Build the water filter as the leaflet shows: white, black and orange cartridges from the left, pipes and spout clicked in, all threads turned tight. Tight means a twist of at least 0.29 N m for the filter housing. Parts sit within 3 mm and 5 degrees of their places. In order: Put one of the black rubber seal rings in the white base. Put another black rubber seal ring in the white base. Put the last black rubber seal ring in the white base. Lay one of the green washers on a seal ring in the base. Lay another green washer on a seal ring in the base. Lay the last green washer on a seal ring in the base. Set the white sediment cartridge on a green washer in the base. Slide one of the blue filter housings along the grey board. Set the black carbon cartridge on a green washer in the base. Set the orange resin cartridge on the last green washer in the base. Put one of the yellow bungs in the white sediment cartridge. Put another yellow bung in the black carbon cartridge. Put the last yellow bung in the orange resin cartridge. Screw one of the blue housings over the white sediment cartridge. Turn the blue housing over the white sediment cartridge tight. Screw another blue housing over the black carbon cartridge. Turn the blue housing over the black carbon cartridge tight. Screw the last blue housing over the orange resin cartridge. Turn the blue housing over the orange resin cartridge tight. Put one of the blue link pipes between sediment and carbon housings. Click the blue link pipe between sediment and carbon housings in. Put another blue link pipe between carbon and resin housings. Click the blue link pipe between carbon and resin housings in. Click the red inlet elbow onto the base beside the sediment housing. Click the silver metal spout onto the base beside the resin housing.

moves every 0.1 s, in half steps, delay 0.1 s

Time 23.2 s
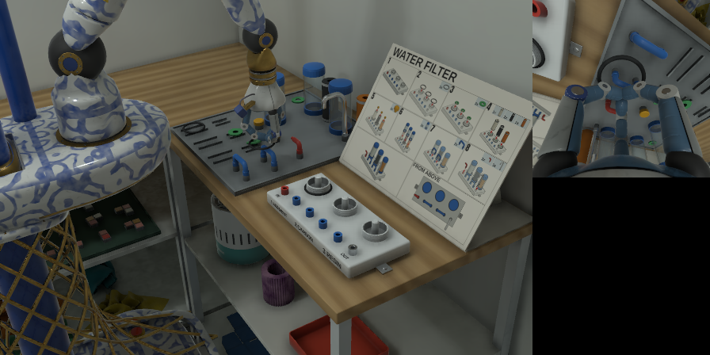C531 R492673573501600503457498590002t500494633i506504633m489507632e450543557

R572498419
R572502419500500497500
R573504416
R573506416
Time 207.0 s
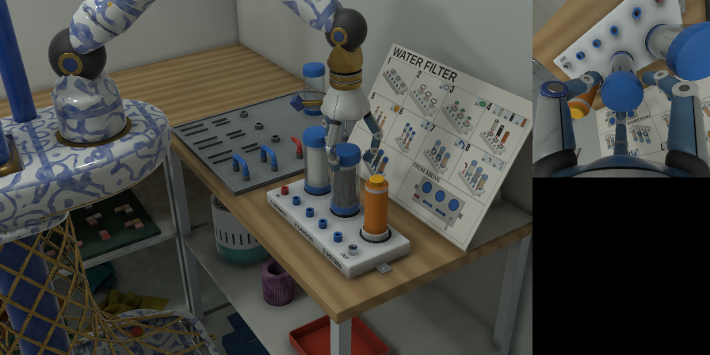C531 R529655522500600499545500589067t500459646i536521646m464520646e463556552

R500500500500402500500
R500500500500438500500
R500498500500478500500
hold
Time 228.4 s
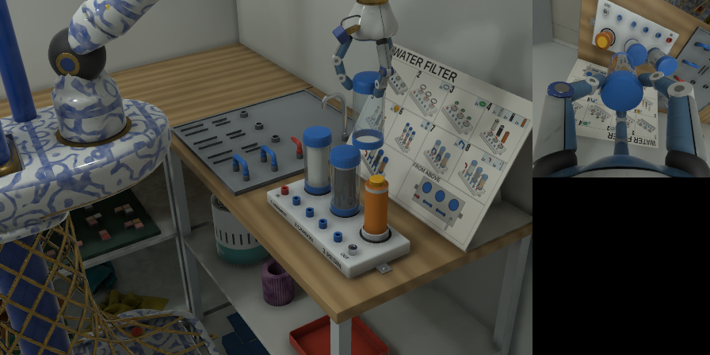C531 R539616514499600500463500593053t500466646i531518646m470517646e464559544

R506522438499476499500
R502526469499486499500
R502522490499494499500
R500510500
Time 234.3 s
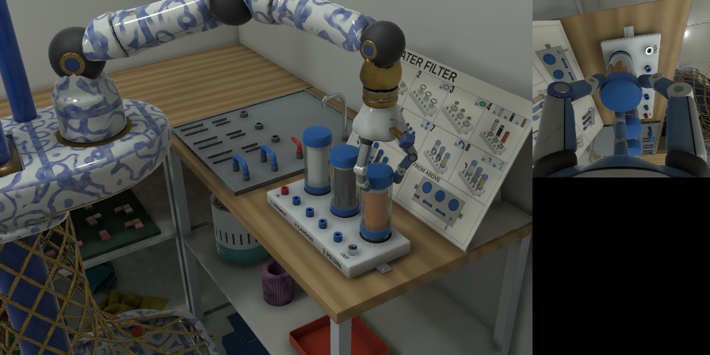C531 R541654500501600500401501517053t500466646i529518646m468516646e479586552

R497502497499500501500
hold
Ri484490494m521492493
Rt500512497i487492496m516494496
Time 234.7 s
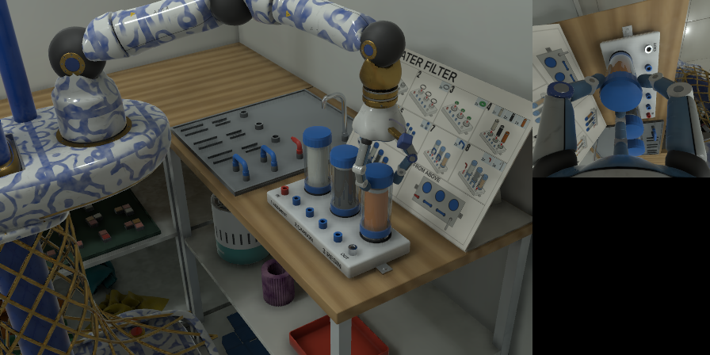C531 R541654500500600500402500519053t500466646i529518646m469516646e479586553

R497502494500496500500t500504499i496497499m506498499
R497502494500494500500t500499500i500501500m499500500
R497502497500492500500t500499500i501501500m499501500
R497502497499484501500t500498500i502501500m500501500
R499502499499450501500t500498500i503501500m500502500
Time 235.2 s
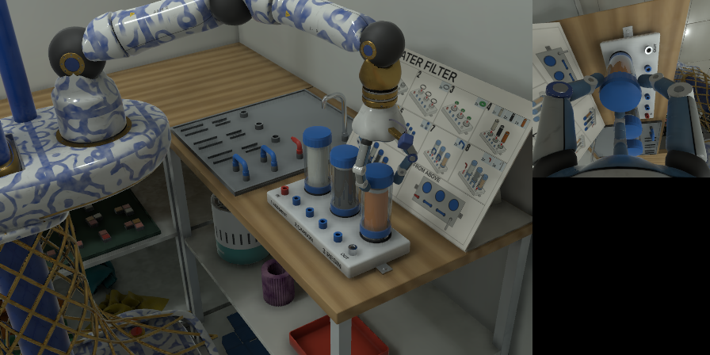C531 R541654500501600500401501516057t500464647i529519646m466516647e479586552

R499502499500414500500t500495500i505502500m498503500e499496499
R500500500500396500500t500495500m498504500
R500500500500394500500i504501501
R500498500500394500500t500499500
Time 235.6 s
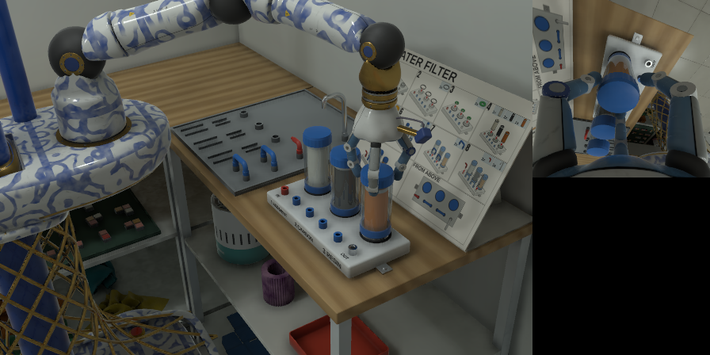C531 R541654500500600499407500463064t500459647i533520646m464519647e479585552

R500498500500394500500
R501498501500396500500m501500500e497492494
R500500500500396500500
R500500500500394500500
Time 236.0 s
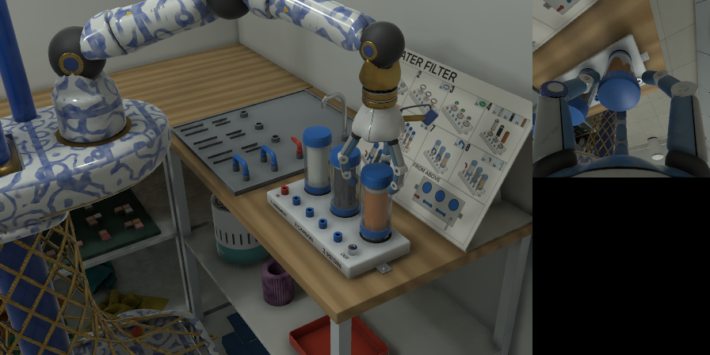C531 R541654500500600499461499408068t500458647i536521647m464521647e478582550

R500498500500394500500
R500500500500394500500
R500500500501394501500e496496490
R500498500501394501500
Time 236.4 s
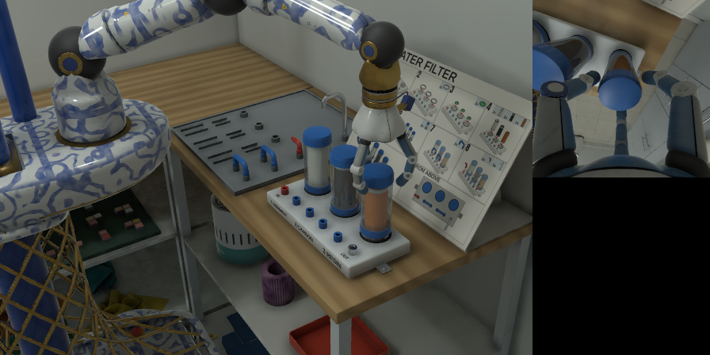C531 R541654500501600499538499407067t500458647i536521647m464521647e477579548

R501500501500394500500
R501498501500396500500
R500498500500396500500
R500498500500394500500
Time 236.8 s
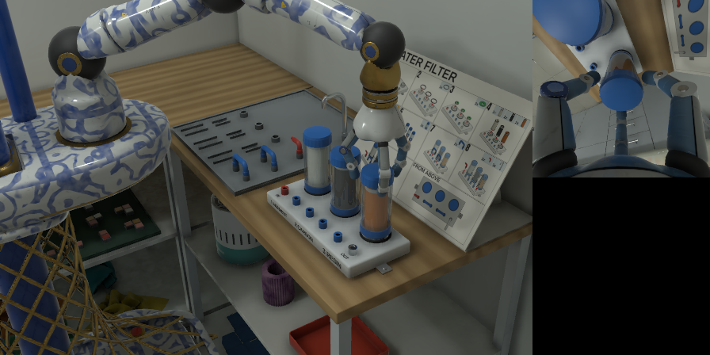C531 R541654500500600499592500461067t500458647i536521647m464521647e476578546

R499500501500394500500e496494493
R500500500500394500500
R501500501500396500500
R500498500500396500500
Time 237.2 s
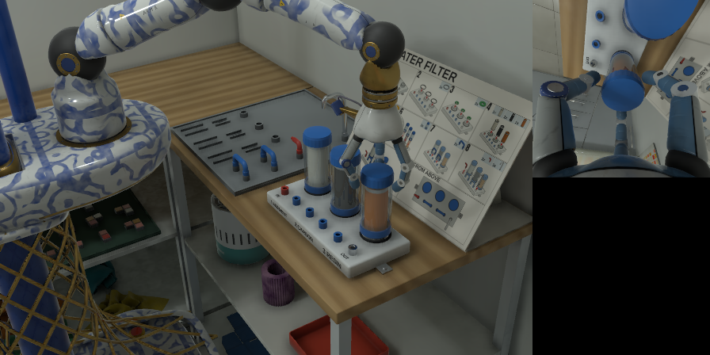C531 R541654500500600500592500538067t500458647i536521647m464521647e474576544

R497498500500394500500
R499500501500394500500
R500500500500402500500
R500498500500438500500
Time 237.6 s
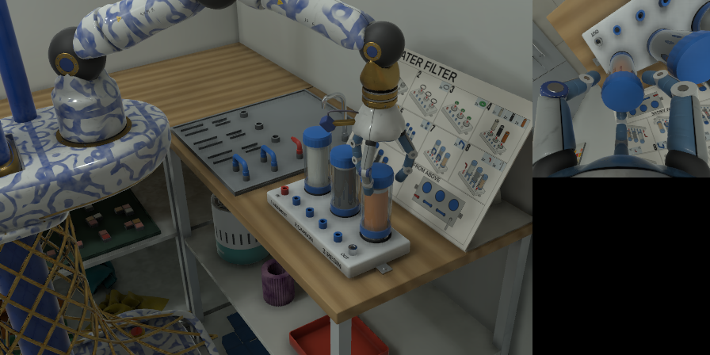C531 R541654500500600500538500593067t500458647i536521647m464521647e473574540

R500498500
hold
hold
Rt500503500i497498500m502498500
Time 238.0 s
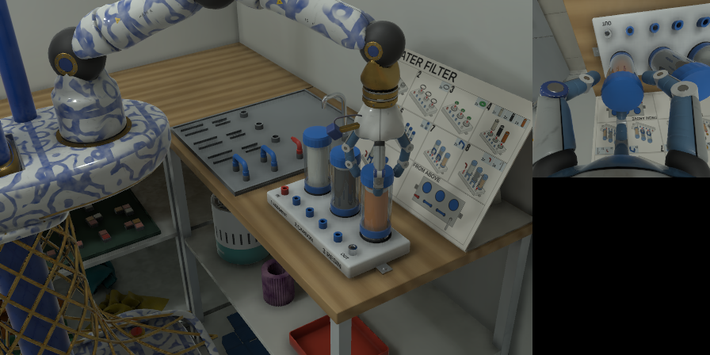C531 R541654500500600500511500599067t500458647i536521647m464521647e472573539

Rt500505500i495497500m504497500
Rt500505500m504497500
Rt500505500i495497500m504497500
R500500500t500505500i499500500m501499500
Rt500505500m500501500
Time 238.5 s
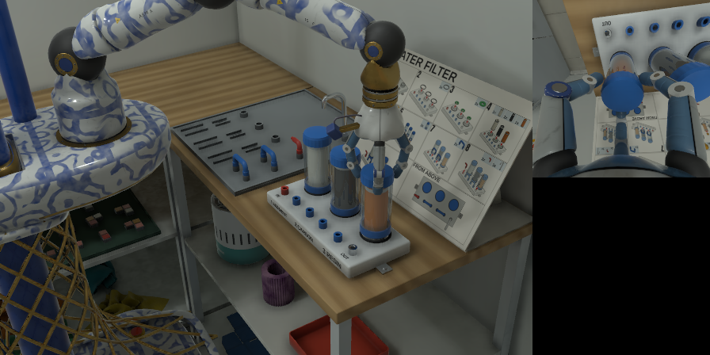C531 R541654500500600500512500599058t500463647i532518647m467519647e472573539

Rt500505500
Rt500504499i492495498m507496499
Rt500508497i485491495m514491496
Rt500513495i480488492m519488493
R500500500500506500500i481489493
R500500500500544500500i482490494m518491494e505504514
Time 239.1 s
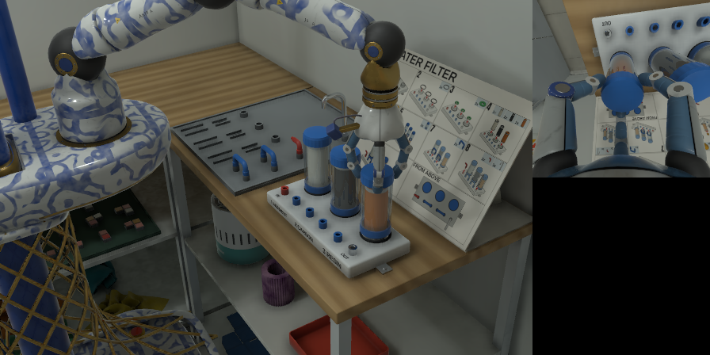C531 R541654500500600500512500599054t500467646i531517647m469517646e472573539

R500500500500584500500i481491494
R500500500500604500500
R501500499500606500500
R501500499500606500500
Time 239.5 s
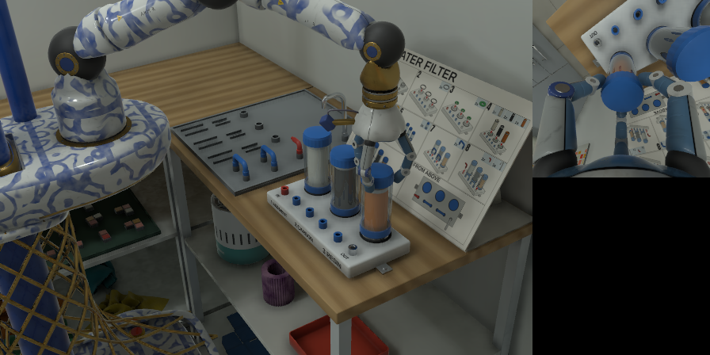C531 R541654500500600500559500580053t500467646i531517647m470518646e474574542

R501500499500608500500
R500500497500608500500i480493493m515490494
R500500497500606500500e509514516
R500500497500606500500
